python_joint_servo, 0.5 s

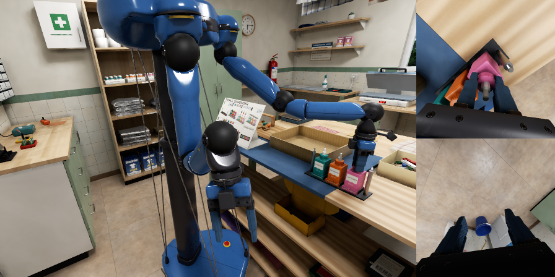R joints 46 -3 134 0 -112 34, 326 -471 181, 22 -23 -95, 96 20 18, 69. L joints -12 47 46 0 -93 -166, 677 86 117, 0 -1 -100, 4 -100 1, 31. Torso joints 796. Base. Camera 424 -812 555, -38 85 -36, 92 39 -5
right.servo_j([0.804, -0.053, 2.332, -0.002, -1.952, 0.588])
right.gripper.move(0.069)
left.servo_j([-0.211, 0.825, 0.803, 0.006, -1.626, -2.893])
left.gripper.move(0.031)
torso.move(0.796)
base.move(0.000, 0.000, 0.000)

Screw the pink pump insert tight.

left.servo_j([-0.212, 0.822, 0.805, 0.004, -1.623, -2.647])
left.gripper.move(0.041)
